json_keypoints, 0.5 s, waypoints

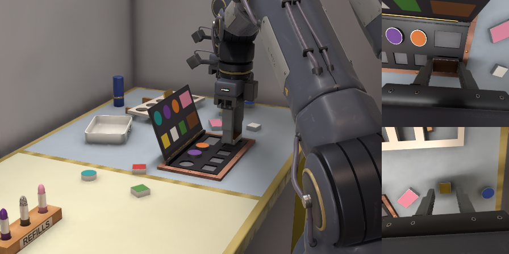R 541 -406 838, 1 1 -100, 1 -100 -1, 41. L 437 -232 832, 0 1 -100, 14 -99 -1, 48. Camera -68 796 1259, 48 -81 -34, -86 -51 2
{"right": {"points": [540.2, -406.4, 957.5, 540.5, -375.2, 837.7, 541.3, -436.0, 837.4]}, "left": {"points": [436.6, -232.3, 951.7, 441.3, -265.0, 831.5, 432.0, -198.1, 831.9]}}

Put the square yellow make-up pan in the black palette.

{"right": {"points": [540.6, -404.5, 953.5, 540.3, -374.2, 833.5, 541.1, -435.0, 833.6]}, "left": {"points": [437.0, -231.0, 949.7, 441.5, -261.8, 829.5, 432.7, -198.8, 829.8]}}
